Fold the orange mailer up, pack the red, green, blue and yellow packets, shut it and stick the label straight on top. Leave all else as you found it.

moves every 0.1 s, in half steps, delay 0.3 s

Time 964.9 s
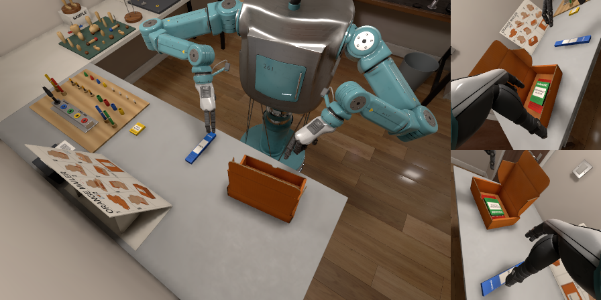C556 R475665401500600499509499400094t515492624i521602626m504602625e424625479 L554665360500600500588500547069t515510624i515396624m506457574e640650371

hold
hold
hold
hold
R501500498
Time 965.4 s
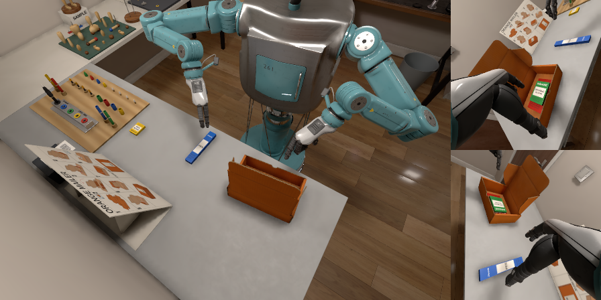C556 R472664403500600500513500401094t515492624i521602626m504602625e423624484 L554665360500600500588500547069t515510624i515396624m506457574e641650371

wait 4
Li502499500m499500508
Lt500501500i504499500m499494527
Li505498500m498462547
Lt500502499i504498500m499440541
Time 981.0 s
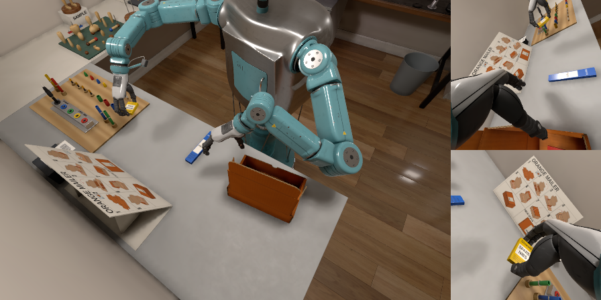C556 R394671422500600500474500403055t515512624i521582625m505583625e415627516 L491665364500600500600500509096t515512623i521394624m504394626e575650341

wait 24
Le503490497
Le512468489
Le520448483
L500500500e520442483
Le517444486
Le514448489
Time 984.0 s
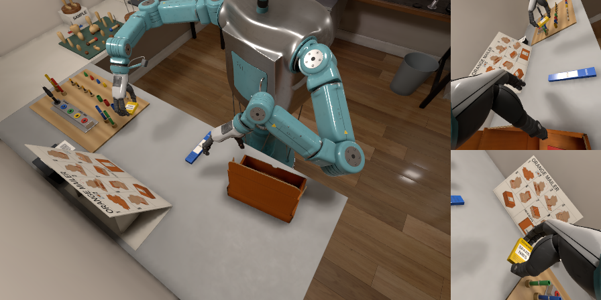C556 R394671422500600500474500403055t515512624i521582625m505583625e415627516 L491665364500600500600500509096t515512623i521394624m504394626e577644339

Le513452491
Le510454493
Le508456494
Le507460496
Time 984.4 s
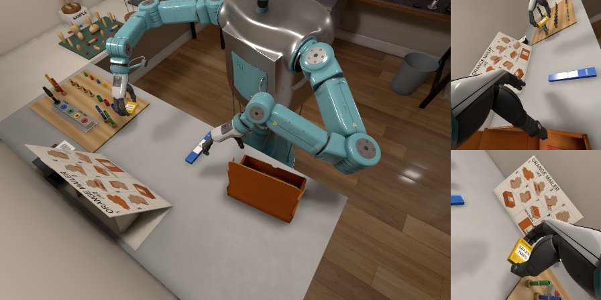C556 R394671422500600500474500403055t515512624i521582625m505583625e415627516 L491665364500600500600500509096t515512623i521394624m504394626e580633336

Le507462498
hold
hold
hold
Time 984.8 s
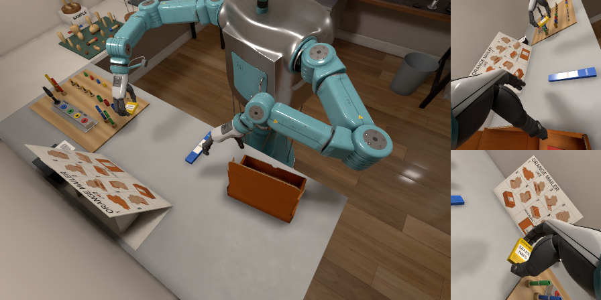C556 R394671422500600500474500403055t515512624i521582625m505583625e415627516 L491665364500600500600500509096t515512623i521394624m504394626e582624335

Rt502511499i499493500m500496499
R500500500
hold
hold
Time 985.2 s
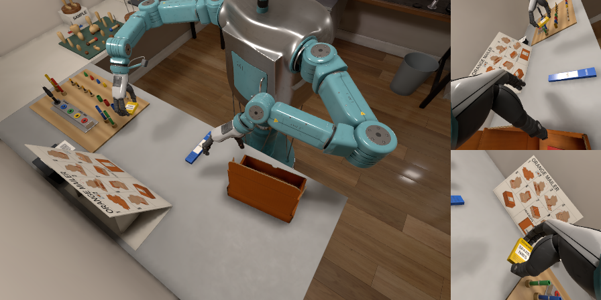C556 R394672422500600500474500403055t515512624i521582625m505583625e415627516 L491665364500600500600500509096t515512623i521394624m504394626e582623335

L489504524500512500500t500492502i500502501m500502500
L476510553500524500500t500486502i500508502m500508500
L460514586500538500500t500483501i500512501m500512499e424508490
L450518608500550500500t500487500i500513500m500511499
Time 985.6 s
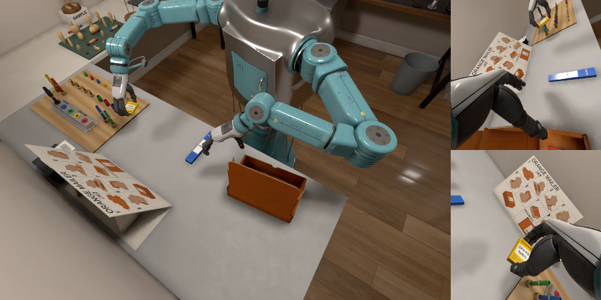C556 R394671422500600500474500403055t517512624i521582626m504582625e415627516 L491665364500600500600500508096t515512623i521394624m504394626e580623335

L445520617500556500500t500489500i500510500m500512500
Rt499511499 L447522618500554500500i501511500m500513500
L448526606500550500500t500497500i501505500m500508500
L448536585502544501500t500490500i500505500m500501500e407522527
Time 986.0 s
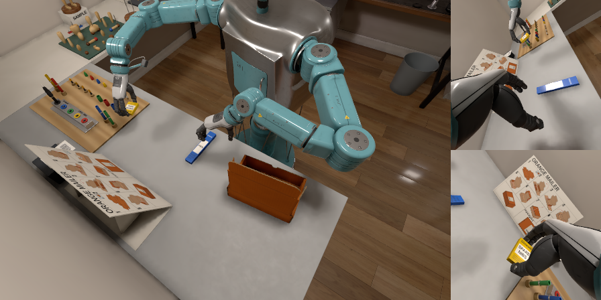C556 R394672422500600500474500403055t517512624i521582626m504582625e415627516 L482668383500600500597500478073t515495624i521408625m504406625e560627334

L451562534501530502500t500498500i500501500m500502500e450530521
L456584485501514502500m500501500
L467582463t500491499i500509500m500507500
L477562466t500501500i500502500m500502500
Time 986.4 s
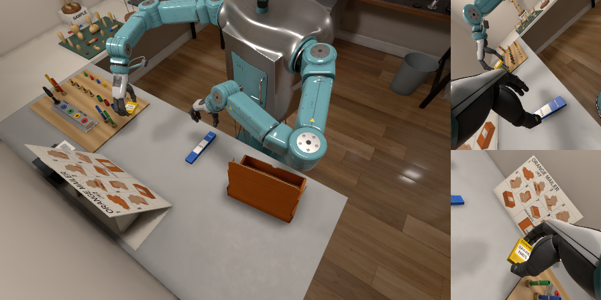C556 R394671422500600500474500403055t515512624i521582626m504582625e415627516 L471675404501600500584499445057t515487624i521415626m504414625e541632339

L487534480t500497500i500502500m500502500
Lt500505500
Lm500501500
hold
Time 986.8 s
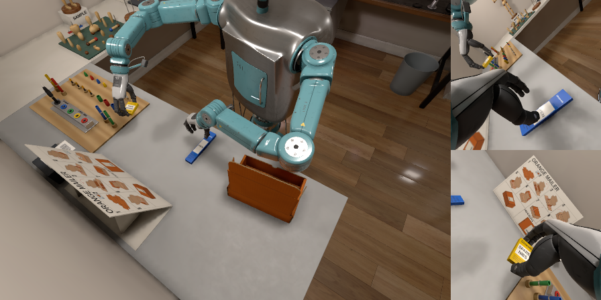C556 R394672422500600500474500403055t515512624i521582626m504582625e415627516 L464690397500600500582500443048t515483624i521420626m504419625e541638340

hold
hold
hold
hold
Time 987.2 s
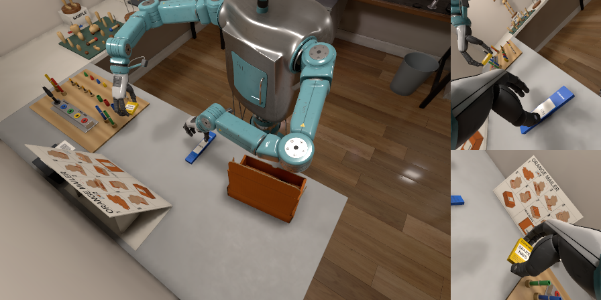C556 R394672422500600500474500403055t515512624i521582626m504582625e415627516 L464691397500600500582500443052t515487624i521419626m504420625e542639340

hold
L500516500
L500536500
L500556500
L500566500
L501560498
L501544498
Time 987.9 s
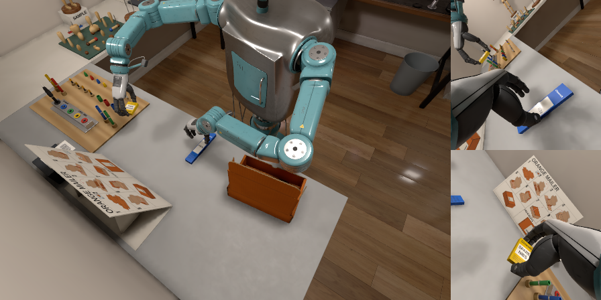C556 R394672422500600500474500403055t515512624i521582626m504582625e415627516 L464697397500600500582500443052t515487624i521419626m504420625e542642341

L502530501
L500522500
hold
L500502500
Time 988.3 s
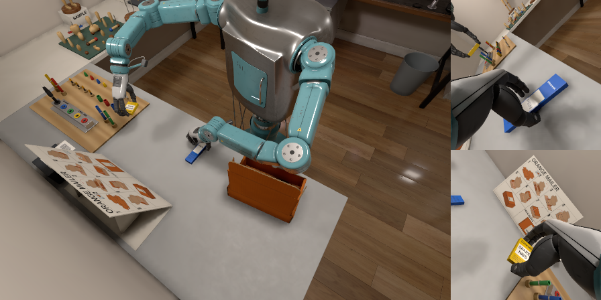C556 R394671422500600500474500403055t515512624i521582626m504582625e415627516 L464708397500600500582500443052t515487624i521419626m504420625e543647343

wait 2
Lt500495500i500505500m500505500
hold
Lt500495500i500505500m500505500
Lt500496500i500506500m500505500
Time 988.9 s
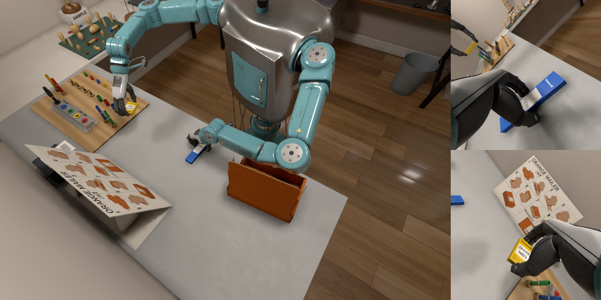C556 R394672422500600500474500403055t515512624i521582626m504582625e415627516 L464709397500600500582500443052t515487624i521420626m504420625e543648343

Lt500496500i500506500m500505500
Li500506500m500505500
Lt500496500i500506500m500505500
Lt500496500i500506500m500505500
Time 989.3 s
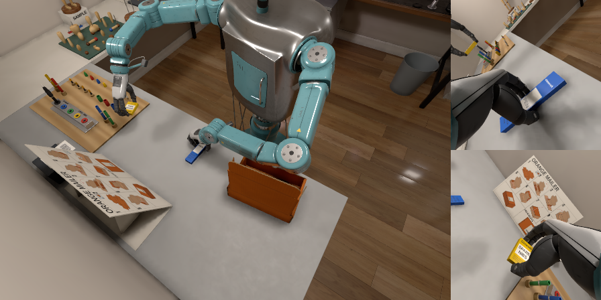C556 R394672422500600500474500403055t515512624i521582626m504582625e415627516 L464709397500600500582500443040t515481624i521426626m504426625e543648343

Lt500496500i500506500m500505500
Lt499500500i500502499m500501500
Lt500495499i500504498
Lt500491498i500505498m500501499
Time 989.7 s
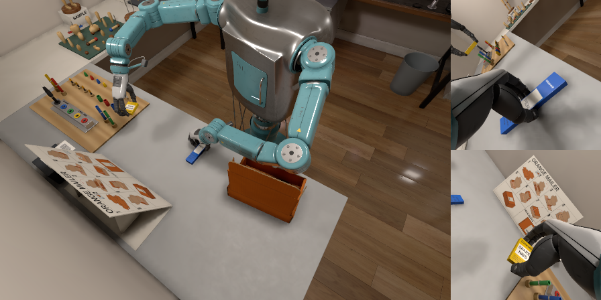C556 R394672422500600500474500403055t515512624i521582626m504582625e415627516 L464709397500600500582500443032t515478624i521432626m504432625e543648343

Rt499511499 Lt501488498i500507499m500502499
Lm500503499
Li499508498m500504499
hold
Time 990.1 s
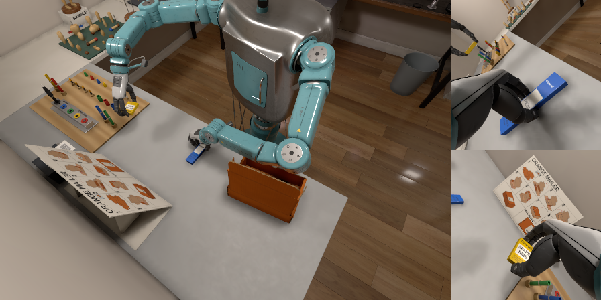C556 R394672422500600500474500403055t515512624i521582626m504582625e415627516 L464709397500600500582500443030t515478624i521433625m504432625e543648343

hold
hold
R510500503 L500496500
R524500505 L500490500
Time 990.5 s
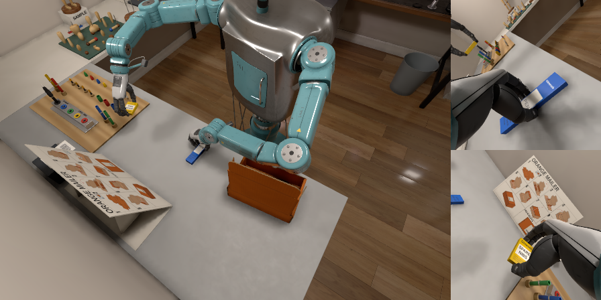C556 R394672422500600500474500403055t514512624i521582626m504583625e415627516 L464709397500600500582500443029t515477624i521433625m504433625e543648343

R537500509 L500474500e496480493
R547500511 L501458502
R553500511 L506432508
R553500511 L512410516
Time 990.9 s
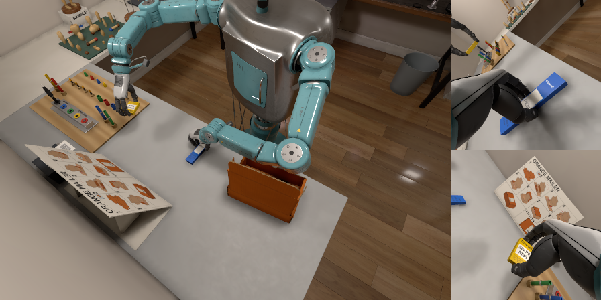C556 R397671423500600500474500403055t514512624i521582626m504583625e415627518 L464707397500600500582500443029t515477624i521434625m504433625e542646343

R553500511 L518394518500498500500
R553500511 L519390508500492500500
R553500511 L510404465501482498500
R551500511t501511499 L500424421501472498500
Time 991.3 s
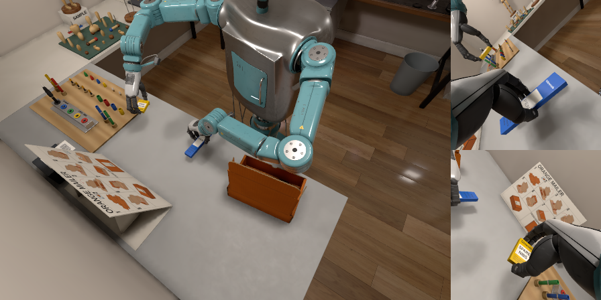C556 R408672425500600500474500403055t514512624i521582626m504583625e416627521 L466691399499600500582501443029t515477624i521434625m504433625e542638340

R543500508 L496436393500464500500e552454480
R533500508 L495440382500460500500
R520500504 L491442379500460500500
R508500502 L492446377500460500500
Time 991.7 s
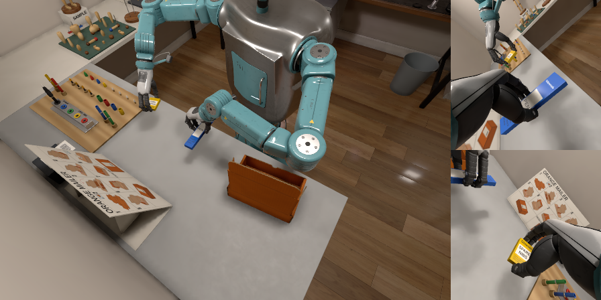C556 R419672428500600500474500403055t514512624i521582626m504583625e417627523 L467672389500600500590500457029t515477624i521434625m504433625e550628336

L493452375498458499500
R500500500 L494458377498458499500
L494468398500466500500
L495478426500476500500
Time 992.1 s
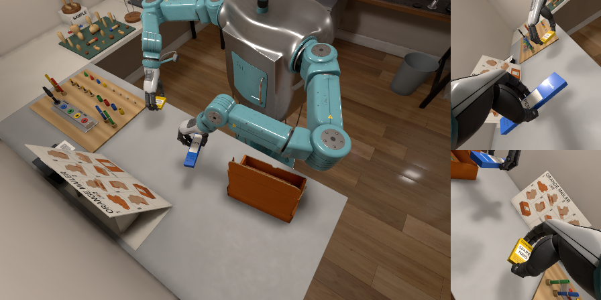C556 R423672428500600500474500403055t514512624i521582626m504583625e417627524 L466660363500600500599500485029t515477624i521434625m504433625e558622334

L497490462498486499500
hold
hold
Rt502511499m500497500
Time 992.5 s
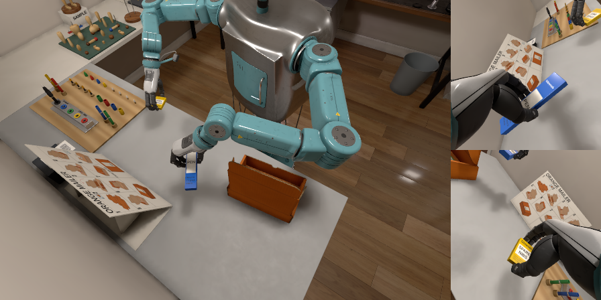C556 R423672428500600500474500403055t514512624i521582626m504583625e417628524 L465654343500600501600500508029t515477624i521434625m504433625e559620334

hold
hold
hold
hold
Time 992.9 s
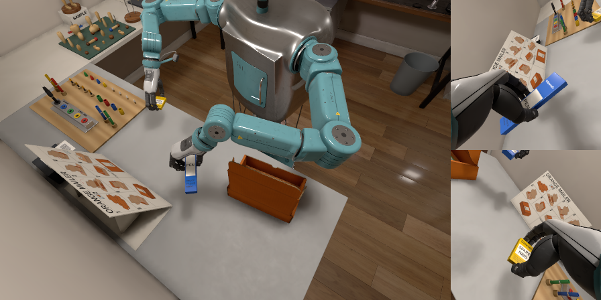C556 R423672428500600500474500403055t515512624i521582626m504583625e417628524 L465654343500600500600500509029t515477624i521434625m504433625e559620334

hold
L497502524500488500500e494492500
L494504550500474500500e483488501
L492504579500460500500
L489504597500448500500
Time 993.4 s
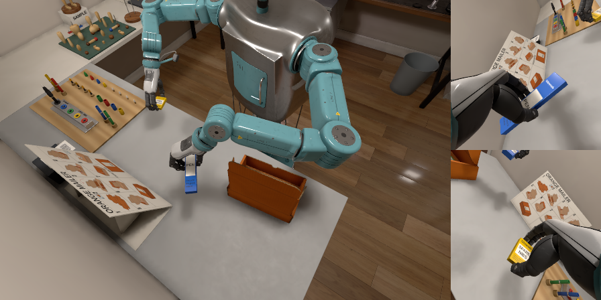C556 R423672428500600500474500403055t516512624i521582626m504583625e417628524 L465654343500600500600500510029t515477624i521434625m504433625e559619334

L488506607500442500500t501489498i500506499
L488506607500440500500
L488504607502440501500
L488504605502442501500e380474561
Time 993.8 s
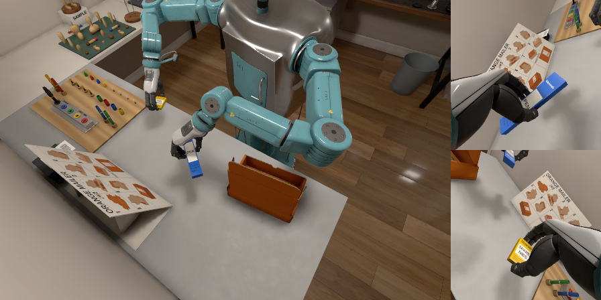C556 R423671428500600500474500403055t516512624i521582626m504583625e417628524 L463655361500600500592500540029t515477624i521434625m504433625e546617336

L489504586500452500500e401460563
L493502560500464500500e431464553
L497502532500480500500e464482529
Rt500510499i500492499
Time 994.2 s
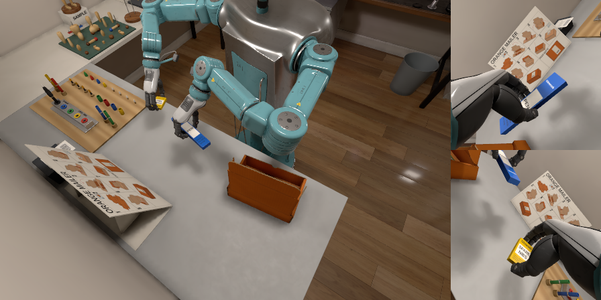C556 R423671428500600500474500403055t516512624i521582626m504583625e417627524 L460656383500600500567500574029t515477624i521433626m504433625e522612347

hold
hold
hold
hold
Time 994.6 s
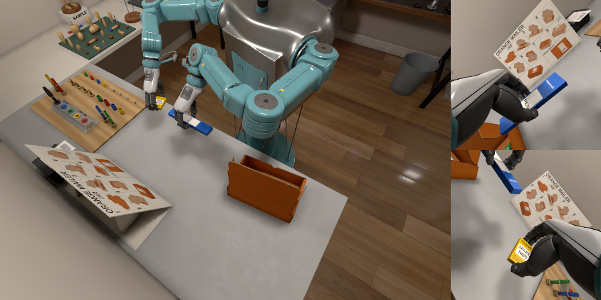C556 R423672428500600500474500403055t515512624i521582625m504583625e417627524 L460657389500600499557501582029t515477624i521433626m504433625e518610351

B498502504
B492510515
B484520531
B477529546
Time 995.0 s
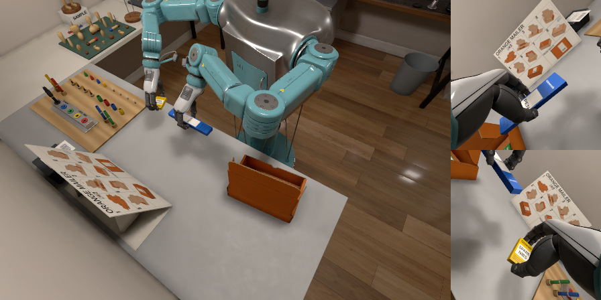C556 R423672428500600500474500403055t515512624i521582625m504583625e417627523 L460657389500600499557500582029t515477624i521433626m504433625e519610351

B471536558
B466540565
B464541567
B466540566
